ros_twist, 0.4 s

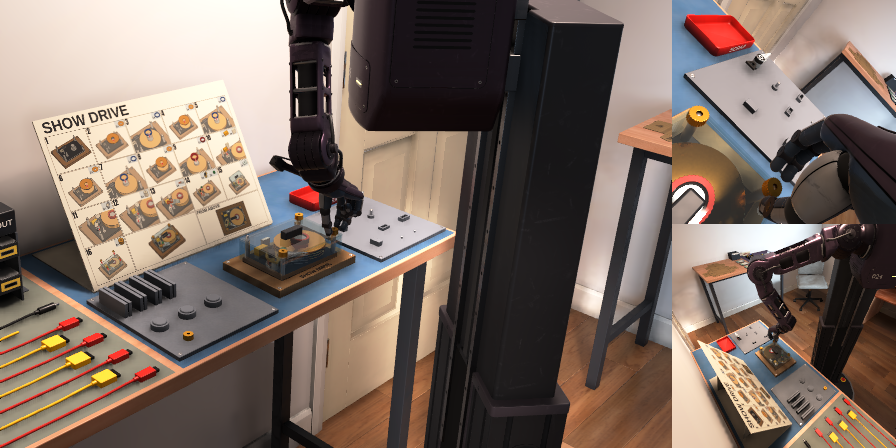R 59 -431 75, 0 0 -100, -71 -71 1, 21, tips 13 23 105, 20 57 105, 6 56 106, -8 34 55, -18 34 49. Base. Camera 320 1025 754, -16 -90 -41, -99 15 6

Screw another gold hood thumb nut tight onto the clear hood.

twist: {linear: {x: 0.000, y: 0.000, z: -0.001}, angular: {x: 0.00, y: 0.00, z: -0.02}}
gripper: {position: 0.009}
thumb: {thumb_x: 0.000, thumb_y: 0.005, thumb_z: -0.002}
index: {index_x: 0.000, index_y: -0.024, index_z: 0.002}
middle: {middle_x: 0.000, middle_y: -0.025, middle_z: 0.000}
ring: {ring_x: 0.000, ring_y: 0.000, ring_z: 0.000}
little: {little_x: 0.002, little_y: -0.002, little_z: 0.004}
cmd_vel: {linear: {x: 0.000, y: 0.000}, angular: {z: 0.000}}
